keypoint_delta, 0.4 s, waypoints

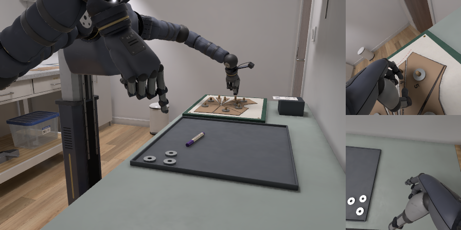R -59 108 580, -8 84 54, 74 41 -53, 72, tips 15 -12 123, 15 106 124, 6 44 75, -10 40 66, -21 39 60. L 355 305 1583, 6 100 -4, -31 -2 -95, 13, tips 17 -26 106, 18 -65 107, 6 -43 74, -10 -40 66, -21 -39 60. Base. Camera 363, 0 26 97, 100 0 0

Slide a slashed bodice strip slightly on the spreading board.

R500500500t500500500i500500500m500500500r500500500l500500500 L515504555496502512476501506t500498500i500499500m500499501r501500500l501500500 B500500500
